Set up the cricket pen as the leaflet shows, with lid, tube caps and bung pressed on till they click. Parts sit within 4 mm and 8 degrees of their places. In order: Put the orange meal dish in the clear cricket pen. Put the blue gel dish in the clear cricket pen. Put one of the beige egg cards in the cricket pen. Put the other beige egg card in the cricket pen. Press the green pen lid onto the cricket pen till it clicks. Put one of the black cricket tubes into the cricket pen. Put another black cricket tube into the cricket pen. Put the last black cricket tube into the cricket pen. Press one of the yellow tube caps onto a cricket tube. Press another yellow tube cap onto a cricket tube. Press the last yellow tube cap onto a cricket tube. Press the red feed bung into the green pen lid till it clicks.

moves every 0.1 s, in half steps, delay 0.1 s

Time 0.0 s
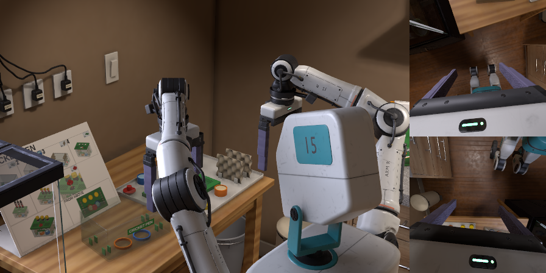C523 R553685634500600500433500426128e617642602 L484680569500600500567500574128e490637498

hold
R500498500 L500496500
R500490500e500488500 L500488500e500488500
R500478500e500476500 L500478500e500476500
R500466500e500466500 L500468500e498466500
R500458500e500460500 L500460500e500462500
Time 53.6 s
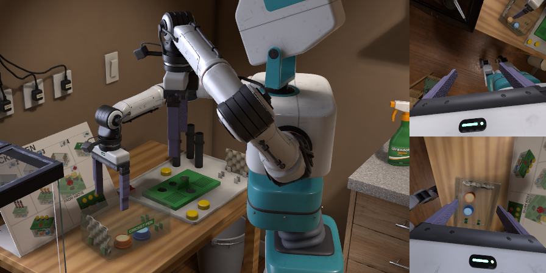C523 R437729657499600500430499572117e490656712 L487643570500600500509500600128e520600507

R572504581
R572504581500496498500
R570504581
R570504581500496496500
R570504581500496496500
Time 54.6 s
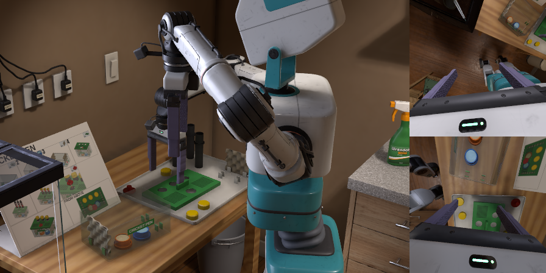C523 R476730701499600499425500567117e532654752 L487643570500600500509500600128e520600507

R568502579502496498500
R570502579500496498500
R570502581500496498500
R570502581500496498500
R570502579500496498500
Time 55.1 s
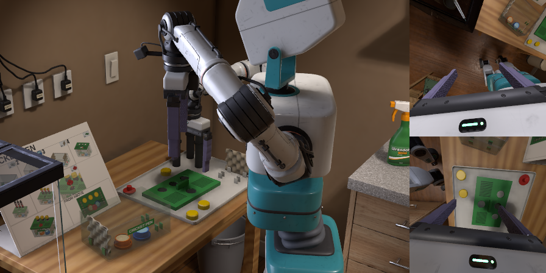C523 R495731723499600499423500563128e562650757 L487643570500600500509500600128e520600507

R568502579502496498500
R568502581502496498500e593490486
R568502581
R568502579500498500500
R570502579500496500500
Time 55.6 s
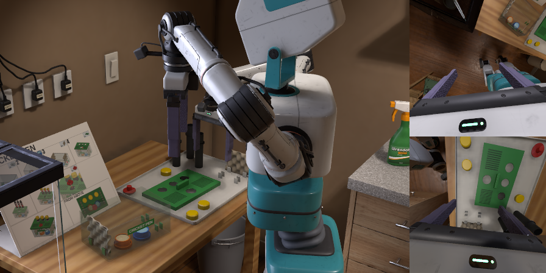C523 R514731745500600499421500561128e587646752 L487643570500600500509500600128e520600507

R570500579
R568500579502498498500e555492473
R566502577502496498500e543498476
R555506565
R542510550
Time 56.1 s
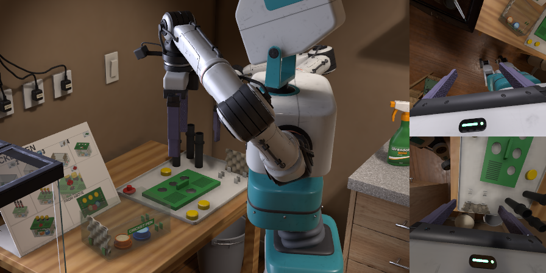C523 R531732766500600499419500558128e601644745 L487643570500600500509500600128e520599506

R527514531
R515514517
R506512508
R502510504
hold
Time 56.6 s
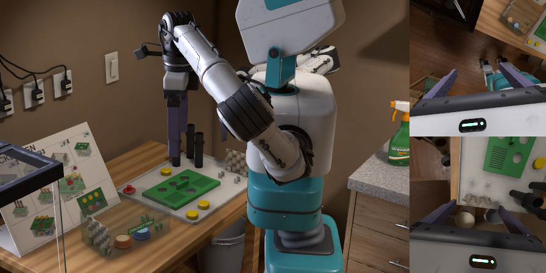C523 R535735770500600500419500558128e602643744 L487643570500600500509500600128e520599506

hold
hold
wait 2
R500514500
R500528500
R500538500
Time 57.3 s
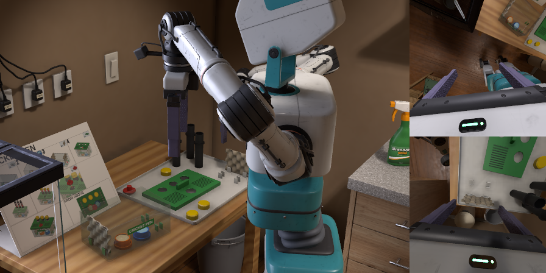C523 R535738770500600500419500558128e601644745 L487643570500600500509500600128e520599506

R498542500e490510508
R500538500e492512506
R500530500
R500516500
R500504500
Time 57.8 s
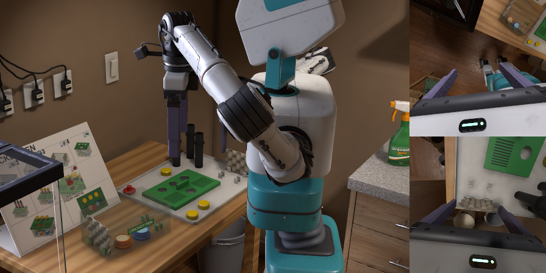C523 R535747770500600500419500558128e598645746 L487643570500600500509500600128e520600507

hold
R500500500500500500479
hold
hold
hold
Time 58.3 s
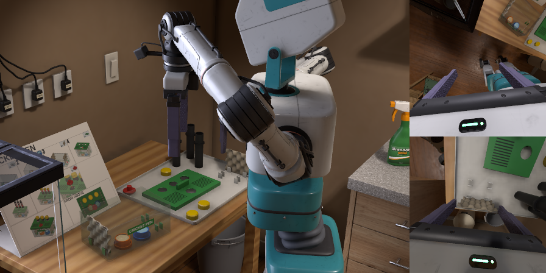C523 R535747771500600500419500558122e598645746 L487643570500600500509500600128e520600507

hold
hold
hold
R500500498500500500496
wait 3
R500484500
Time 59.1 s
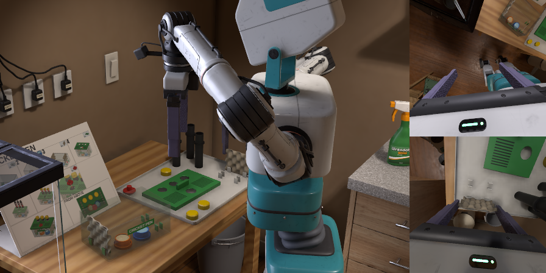C523 R535747770500600500419500558110e598645746 L487643570500600500509500600128e520600507

R500466500
R494440492
R483424479500502500500e519494489
R464438452500504500500
R443462429498504500500
